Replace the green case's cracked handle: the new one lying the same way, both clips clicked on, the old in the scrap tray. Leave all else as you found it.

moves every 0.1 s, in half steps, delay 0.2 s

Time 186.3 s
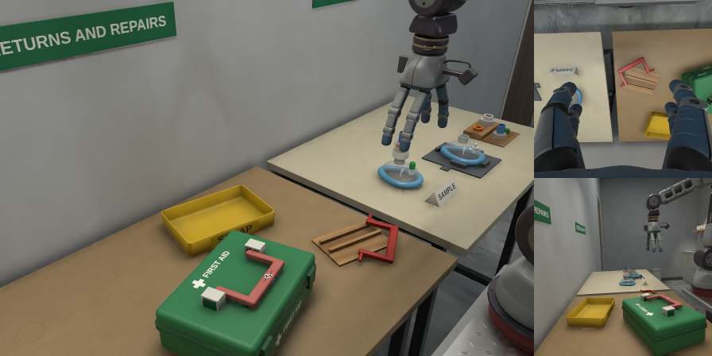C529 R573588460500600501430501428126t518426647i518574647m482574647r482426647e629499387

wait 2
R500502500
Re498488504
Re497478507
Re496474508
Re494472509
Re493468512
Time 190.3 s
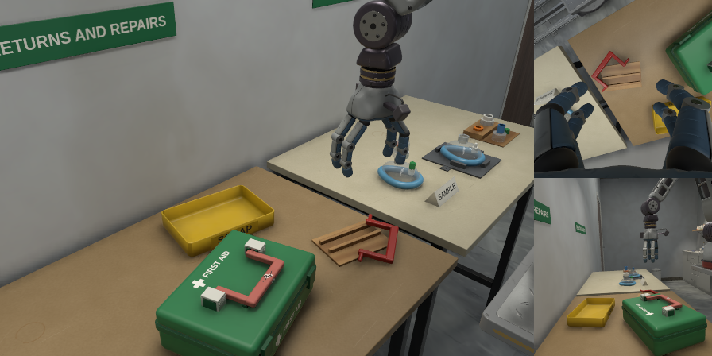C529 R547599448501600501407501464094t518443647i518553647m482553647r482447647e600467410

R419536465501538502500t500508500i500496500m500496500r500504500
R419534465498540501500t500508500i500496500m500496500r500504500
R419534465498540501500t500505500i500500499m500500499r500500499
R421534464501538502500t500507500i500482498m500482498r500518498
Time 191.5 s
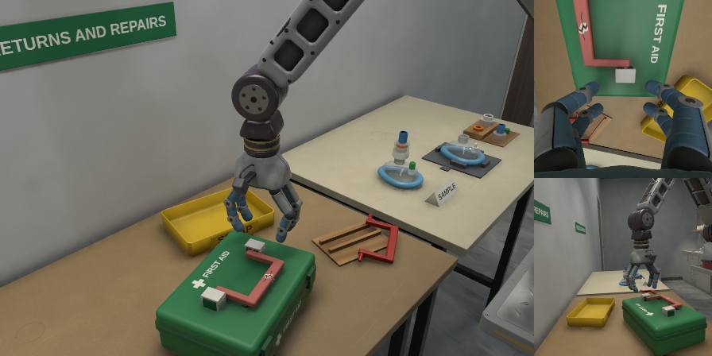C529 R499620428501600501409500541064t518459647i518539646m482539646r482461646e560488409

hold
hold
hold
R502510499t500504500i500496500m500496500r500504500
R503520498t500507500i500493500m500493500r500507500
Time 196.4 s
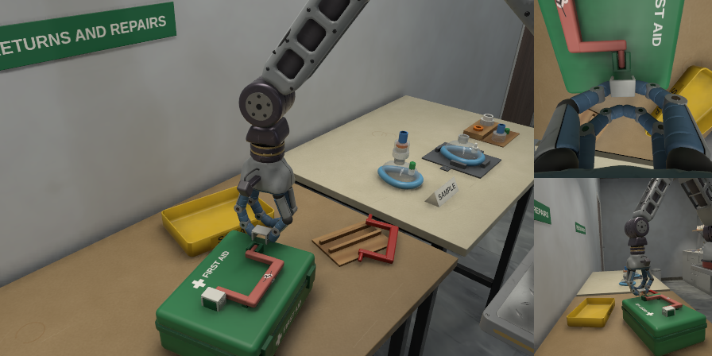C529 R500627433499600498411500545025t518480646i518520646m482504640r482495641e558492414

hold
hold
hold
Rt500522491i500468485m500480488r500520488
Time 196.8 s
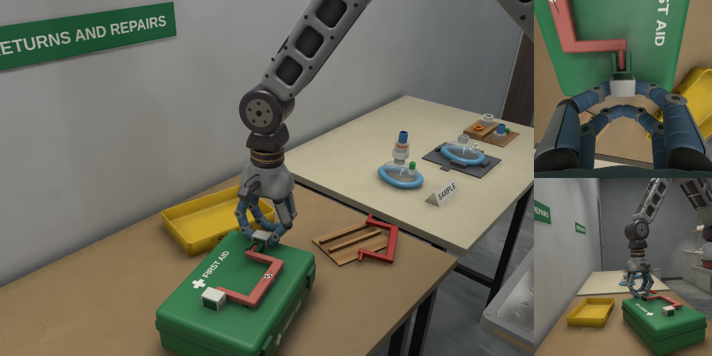C529 R500629433499600499411500545025t518480646i518520646m482504640r482495641e557493415

R500502500t500501500i500499500m500499500r500501500
Rt500499500i500500501m500500501r500500501
Ri500501500m500500499r500500499
Rt500500499m500500499r500500499
Ri500501500m500500499r500500499
Rt500497499i500505500m500504500r500496500
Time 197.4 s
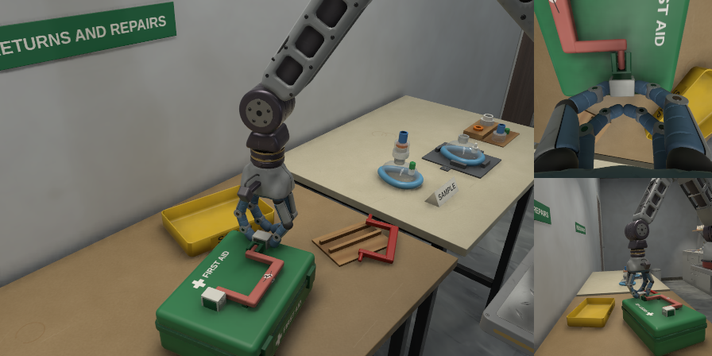C529 R500629433499600498411500545029t518477646i518522647m482507642r482493642e557493415

R500498500t500492500i500510500m500516503r500484503
R500478500t500486500i500515500m500522504r500478504
R499456498t500487501i500515500m500523504r500477504
R494448492t500489501i500511501m500520503r500480503
R487456477i500506500
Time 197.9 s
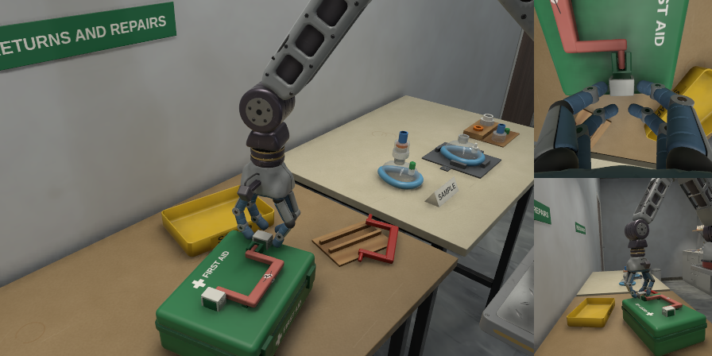C529 R500627433499600499411500545045t518469646i518530646m482519644r482481644e558492414

R473476446t500498500i500502500
R458496415t500501500m500503500r500497500
R449506399502500499500m500502500
R449506399
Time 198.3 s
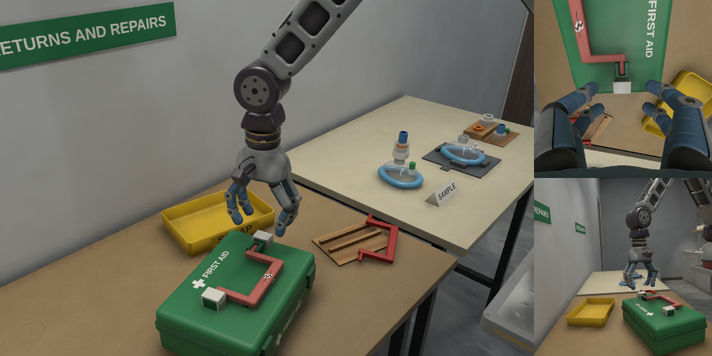C529 R498618430499600499411500545066t518458647i518540647m482538647r482462647e561488410

R450506404
R454508410
R465506430500500500500
R479502454
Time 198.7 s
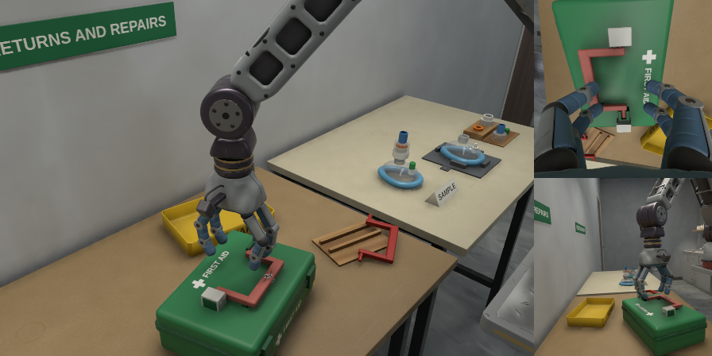C529 R488619408500600500411500545065t518460647i518540647m482540647r482461647e555491398

R488500479
R496500493
hold
hold
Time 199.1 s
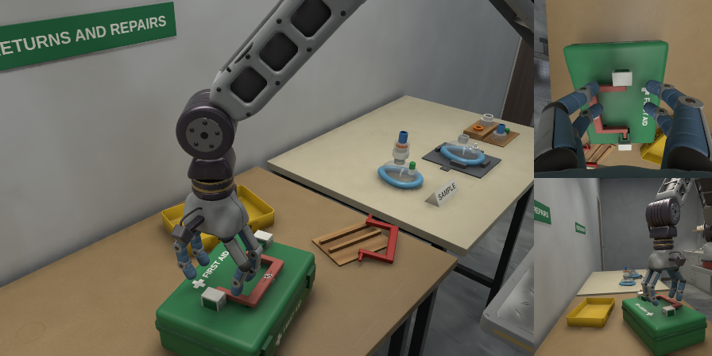C529 R481620395500600500411500545065t518460647i518540647m482540647r482461647e551494392

hold
R500518500t500504500i500496500m500496500r500504500
R502534499500498500500t500507500i500493500m500493500r500507500
R502540499t500510500i500490500m500490500r500510500
R500534500t500511500i500489500m500489500r500511500
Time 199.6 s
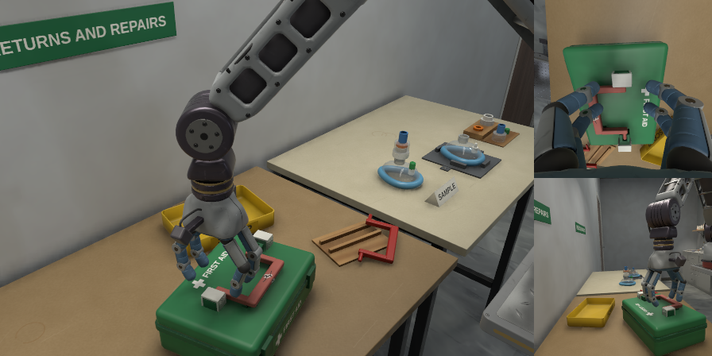C529 R481621395499600500411500545063t518460647i518540647m482539647r482461647e551495392

R500522500t500511500i500488500m500488500r500512500
Rt500511500i500488500m500488500r500512500
Rt500511500i500488500m500488500r500512500
Rt500508500i500488500m500487500r500512500
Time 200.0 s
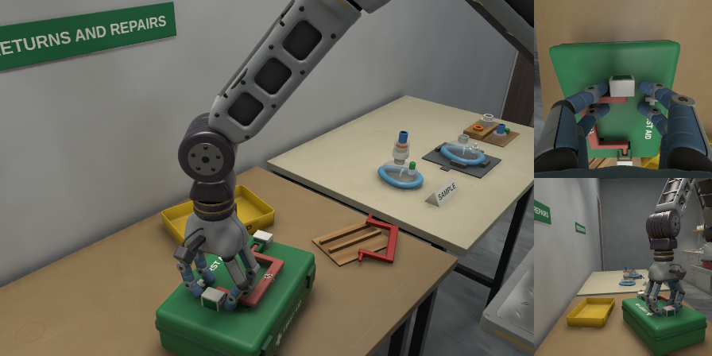C529 R481628395500600500410500544038t518473647i518528647m482528647r482473647e548499392

Rt500500499i500500499m500493499r500506499
Ri500500499m500494500r500505500
Rt500513496i500485495m500489496r500511496
Rt500529488i500463482m500469482r500531482
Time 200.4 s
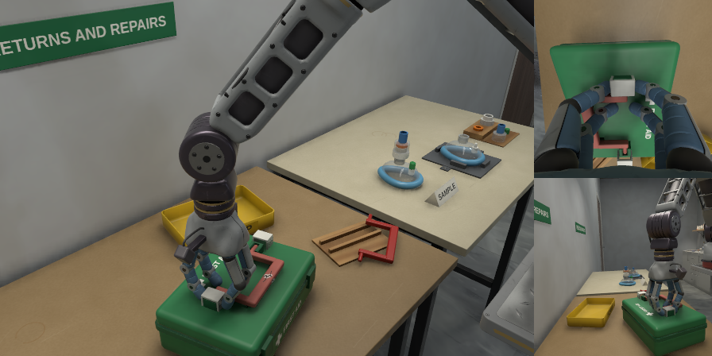C529 R481628395499600500410500544028t518478648i518522648m482516647r482486647e548498392

Rt500541477i500448465m500456465r500544465
Rt500543473i500444458m500459464r500541463
Rm500460466r500539465
Rm500461467r500539466
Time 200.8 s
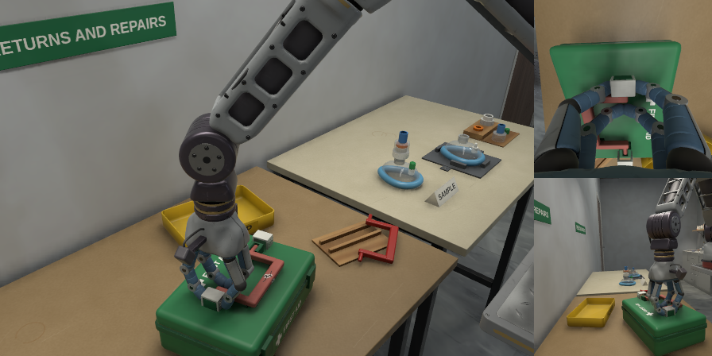C529 R481629394500600500410500544025t518481647i518521646m482505642r482496642e548499392

R498500501492500503500t500541474i500445459
R499502503483500507500
R499502503476500511500
R499502503475500512500
R499500503475502512500
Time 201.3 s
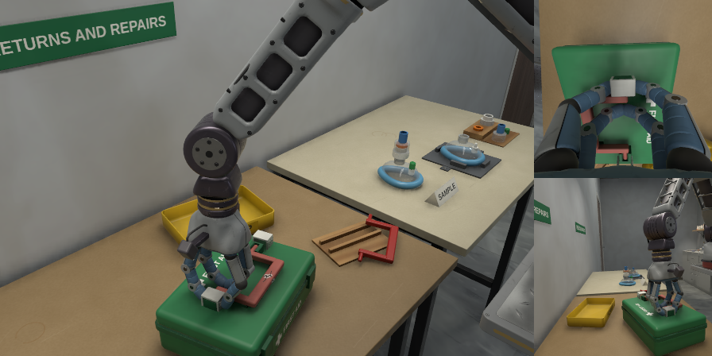C529 R481629395497600494410500544025t518480647i518521646m482505642r482496642e548498394

R499500503479502512500
R498500501486500507500
hold
hold
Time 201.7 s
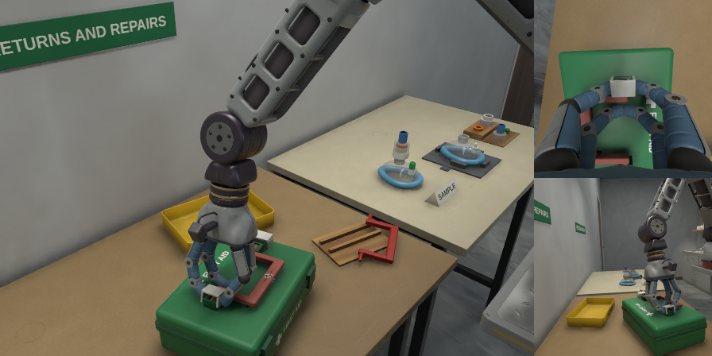C529 R481629395489597477410500545025t518481647i518521646m482505642r482496642e550497400

hold
R499498498503500498500
R498494497511500495500
R498486497518500491500
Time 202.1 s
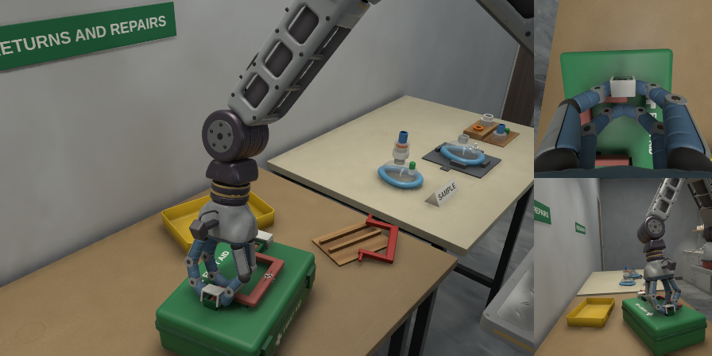C529 R481628395488596475410500544025t518481647i518521646m482505642r482496642e550497401

R499480498522500490500
R499478498525502488500
R499476498525502488500
R501480509518500491500
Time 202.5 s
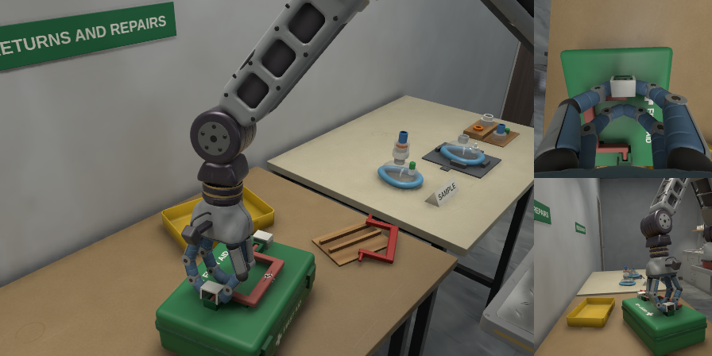C529 R481625395494599489410500544025t518481646i518521646m482505642r482496642e550496397

R507484524
R512496554
R516508571
R511526553
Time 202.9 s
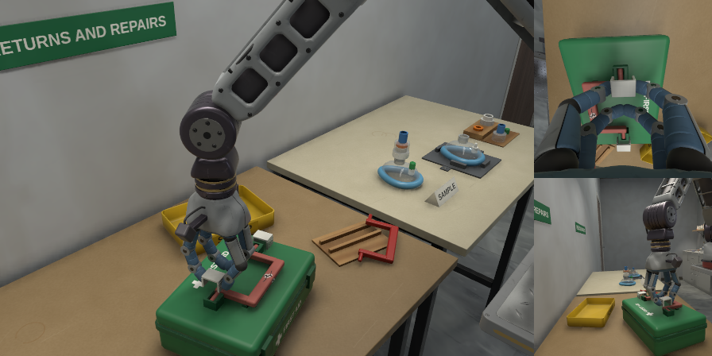C529 R482621399500600499411500545025t518481646i518521646m482505642r482496642e551495394

R506538520
R502534503
R500520500
R500510500
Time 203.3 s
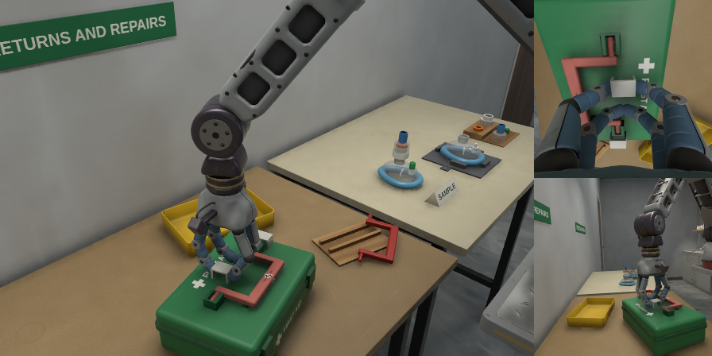C529 R484626408500600499411500545025t518481646i518521646m482505642r482496642e550496400

R500504500
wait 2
R500504500t500523490i500467485m500477486r500523486
Rt500499500i500499500m500499500r500501500
Ri500500501m500500501r500500501
Ri500501500m500500499r500500499
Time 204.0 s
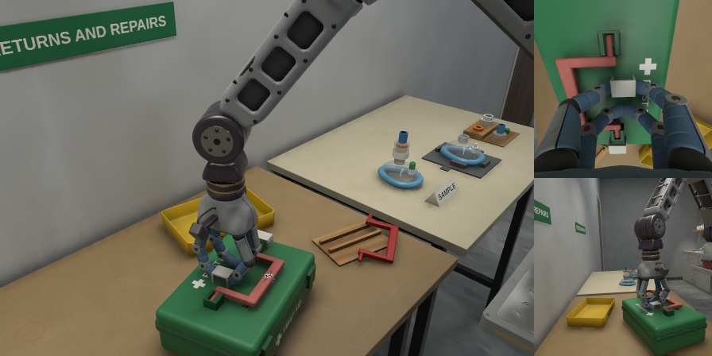C529 R484629408499600499411500545025t518481647i518521646m482505642r482496642e549498400

Rt500501499i500501500m500500499r500500499
R500506500i500502500r500500499
Rt500497499i500506500m500504500r500496500
R500500500t500493500i500511501m500515502r500486502
R500480500t500488500i500516501m500520503r500479503
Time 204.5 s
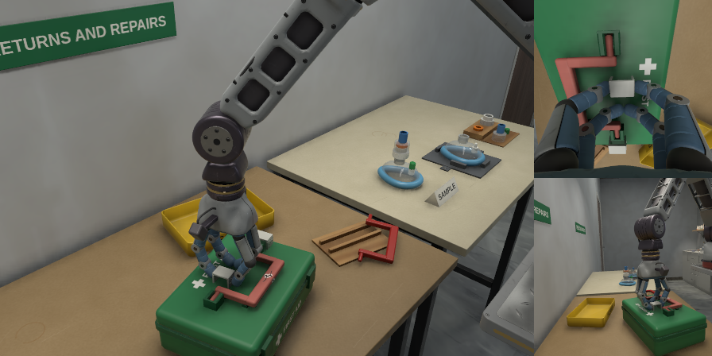C529 R484629408499600499411500545029t518477646i518522646m482508643r482493643e549498400

R502458499t500488500i500519500m500521503r500478503
R508458494t500494500i500508500m500514502r500484502
R521472488t500499500i500501500m500508501
R548486475t500502500i500495500
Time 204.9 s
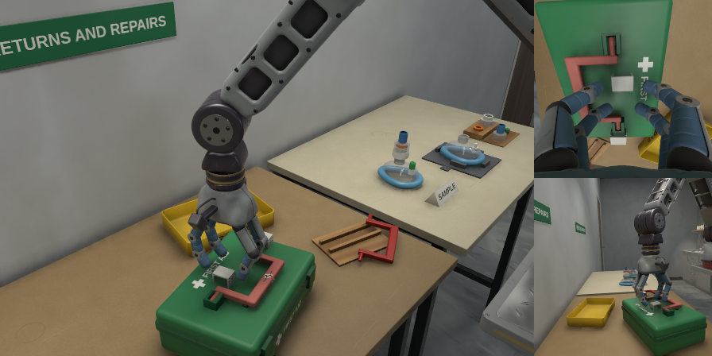C529 R484624408500600499411500545054t518466646i518536647m482525645r482476646e551495400

R569494463502500499500m500502500r500498500
R562498466
R543498478
R522500490500500500500i500499500
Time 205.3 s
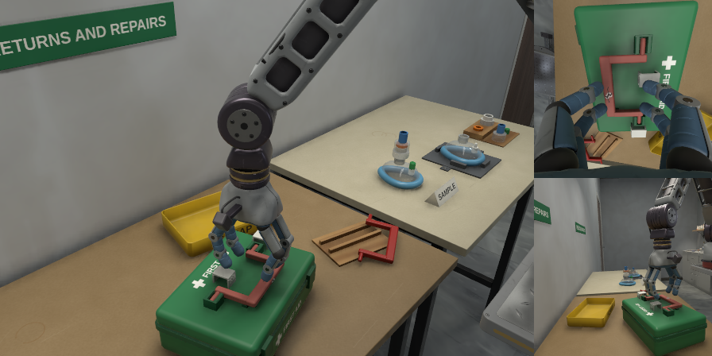C529 R495621402500600500411500545054t518466646i518535646m482533646r482467646e558488397

hold
hold
hold
R500500500
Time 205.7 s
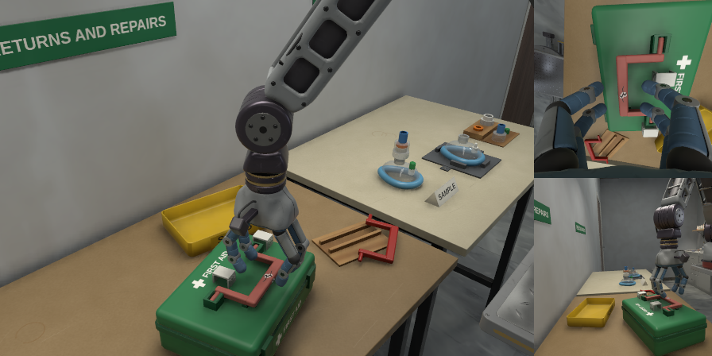C529 R499620400499600500411500545053t518466646i518534646m482534646r482466646e561486395

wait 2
R500516500t500503500i500497500m500497500r500503500
R498532501502498499500t500506500i500493500m500493500r500507500
R499536503t500509500i500490500m500490500r500510500
R500528500t500511500i500489500m500489500r500511500
R502516499t500511500i500488500m500488500r500512500
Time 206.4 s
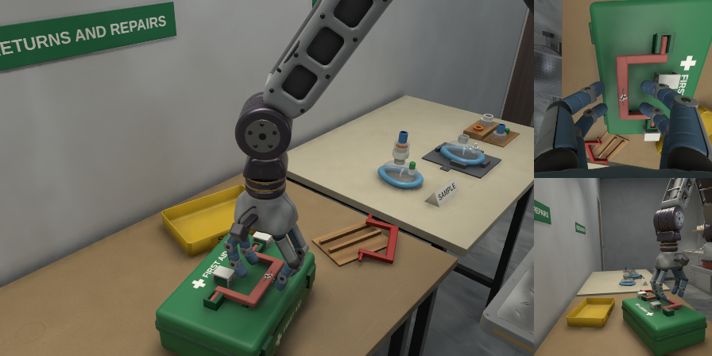C529 R499624400500600500410500544048t518468646i518532647m482531646r482469647e558488395

R500506500t500511500i500488500m500488500r500512500
Rt500503500i500498500m500498500r500502500
Rt500508498i500489496m500489496r500511496
Rt500516493i500476489m500476489r500524489
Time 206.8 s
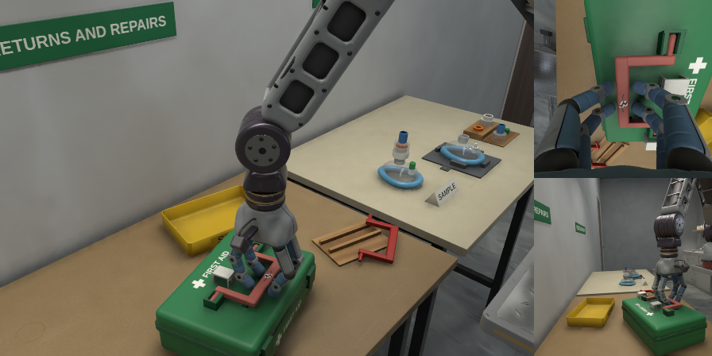C529 R500628400500600500410500544021t518482646i518519647m482518647r482482647e556490395

Rt500526487i500464479m500464479r500536479
Rt500525486i500464479m500464478r500536478
R500496500i500465479m500465479
R500476500
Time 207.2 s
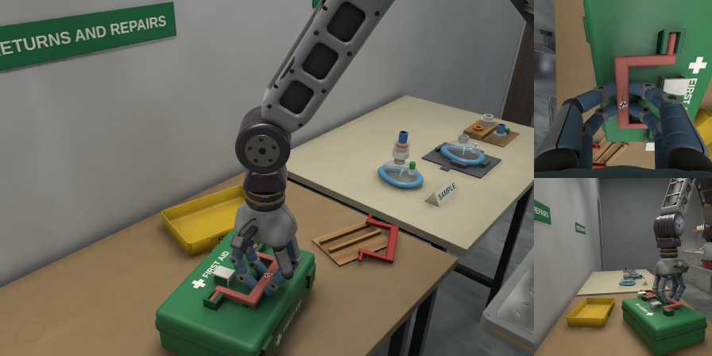C529 R499628400500600500410500544012t518486646i518514645m482514645r482486645e556490395

R500454500500502500500t500524487r500535479
R497446507500506500500
R493450519500510500500
R482468548500512500500
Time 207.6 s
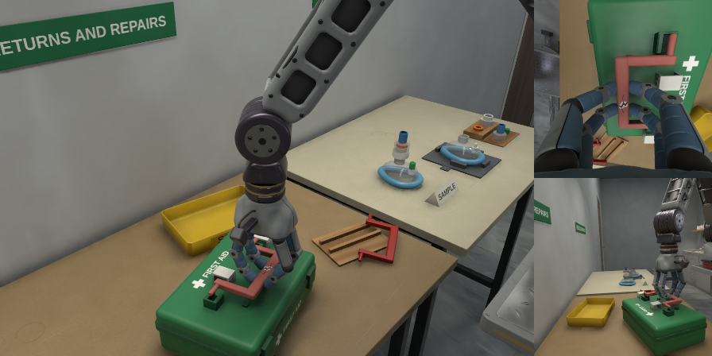C529 R499624400500600500410500544011t518486645i518514645m482514645r482486645e559487395

R472486577500516500500
R465502598499518498500
R462506605500518500500
R460512606500518500500
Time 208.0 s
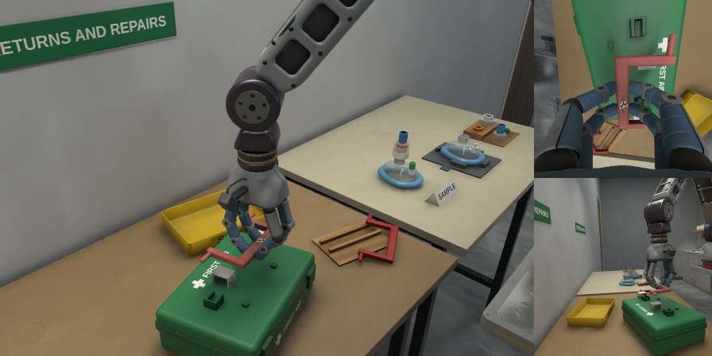C529 R496616410500600500415500553011t518486645i518514645m482514645r482486645e561485400

R462510605500516500500
R463512607501516502500
R463510607503518501500
R460510606502518499500
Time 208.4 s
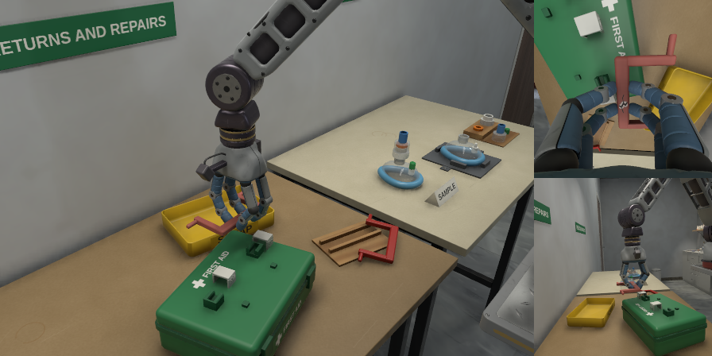C529 R487617433501600499423501563011t518486645i518514645m482514645r482486645e556493412

R460512606500516500500
R462516605501518502500
R463524599501518502500
R472548577501516502500
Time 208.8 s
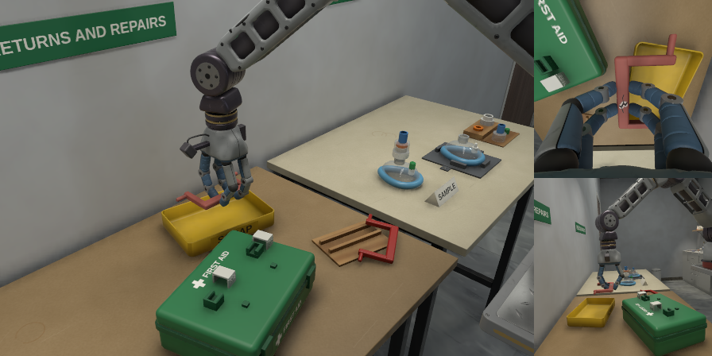C529 R479620456501600499432501573011t518486645i518514645m482514645r482486645e550505425

R482570553501514502500
R488564529503512501500
R492542517
R497518507500502500500
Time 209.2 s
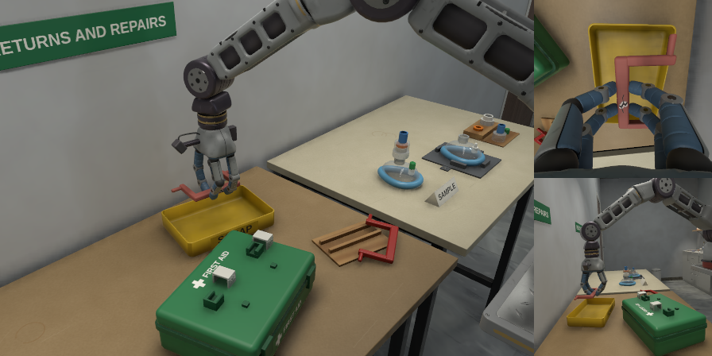C529 R474627472500600499440501580011t518486645i518514645m482514645r482486645e545520435

R499506503500502500500
hold
hold
hold
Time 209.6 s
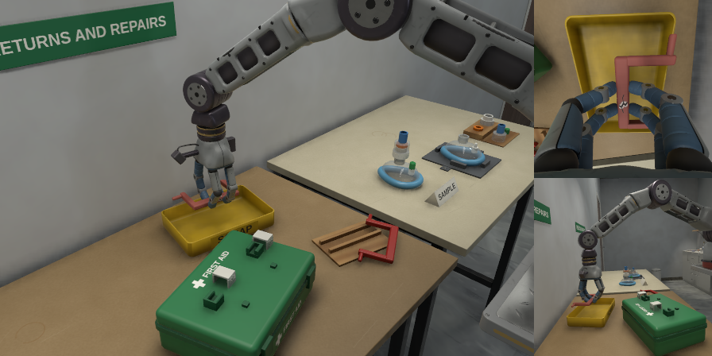C529 R472635476500600500444500583011t518486645i518514645m482514645r482486645e544525437

R504520495
R506542491498500501500
R504556492
R503558498
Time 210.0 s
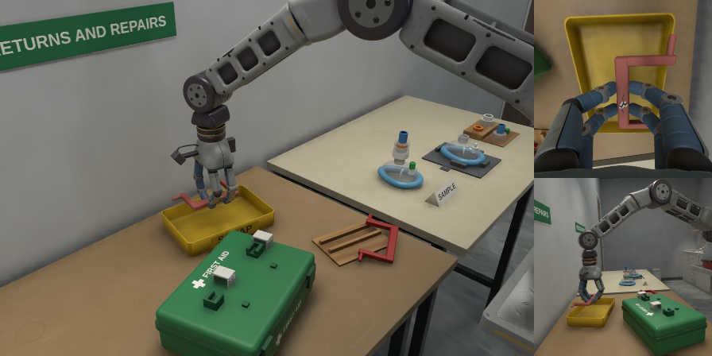C529 R472636476500600500444500583011t518486645i518514645m482514645r482486645e543525436

R500546500
R500528500
R500510500501500502500
R500504500
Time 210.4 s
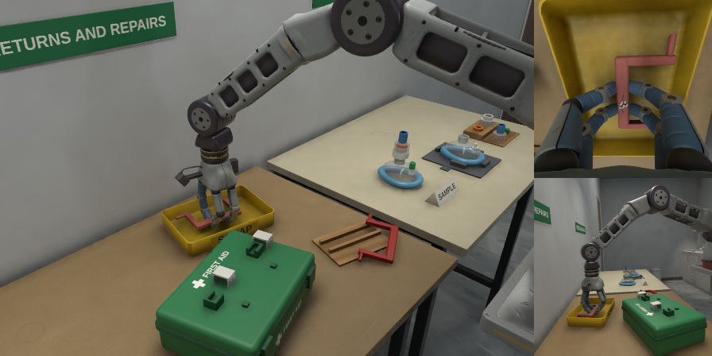C529 R473648475500600499444501583011t518486645i518514645m482514645r482486645e541532438

hold
hold
R500502500t500519491i500473486m500472486r500528486
Rt500507497i500490496m500490496r500510496
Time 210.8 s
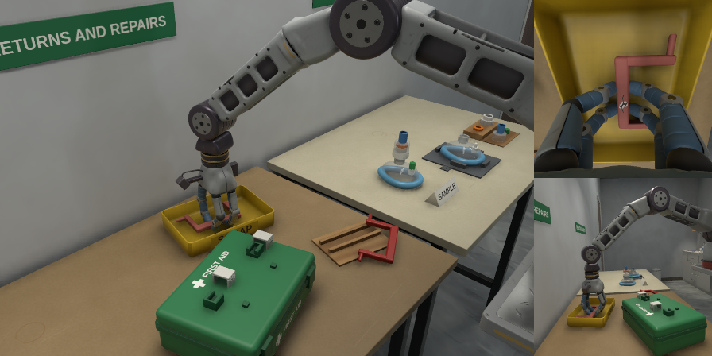C529 R473650475499600500444500583011t518486645i518514645m482514645r482486645e541532438

Rt500499500i500500501m500500501r500500501
Ri500501500m500501500r500499500
hold
R500502500t500500499i500500499m500501499r500500499
R500488500t500498500i500502500m500503500r500498500
R500470500t500492500i500507500m500508500r500492500
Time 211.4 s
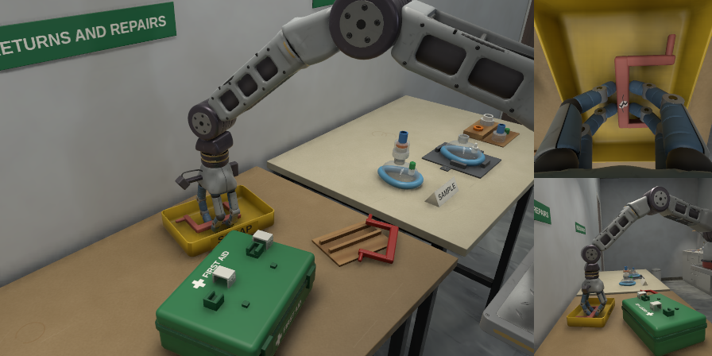C529 R473650475499600500444500583016t518484646i518516646m482516646r482484646e541532438

R500448500t500487501i500512501m500512501r500487501
R502438499t500487501i500513501m500513501r500486501
R508440497500494500500t500488501i500513501m500513501r500487501
R518450498500490500500i500510500r500491500
